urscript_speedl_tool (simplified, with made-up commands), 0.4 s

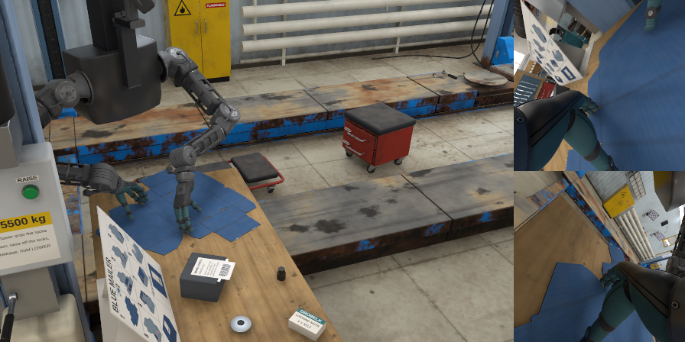R -433 1042 1497, 41 91 -8, 7 6 100, 96, tips 15 -12 123, 20 105 124, 4 106 125, -13 107 122. L -222 1041 1431, 40 91 -6, 31 -8 95, 96, tips 15 12 123, 22 -107 123, 4 -107 125, -13 -107 122. Base. Camera 1879, 0 51 86, 100 -1 0

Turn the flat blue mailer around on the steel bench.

right: speedl(in_tool([0.014, 0.008, -0.005, 0.02, 0.01, 0.00]), a=5)
right: rq_move(0)
right: set_thumb([0.000, 0.000, 0.000])
right: set_index([0.001, -0.002, -0.001])
right: set_middle([0.000, 0.000, 0.000])
right: set_ring([0.000, 0.000, 0.000])
left: speedl(in_tool([-0.020, 0.133, 0.019, -0.06, 0.01, 0.01]), a=5)
left: rq_move(0)
left: set_thumb([0.000, 0.000, 0.000])
left: set_index([0.000, 0.009, 0.001])
left: set_middle([0.000, 0.000, 0.000])
left: set_ring([0.000, 0.000, 0.000])
set_base([0.000, 0.000, 0.000])
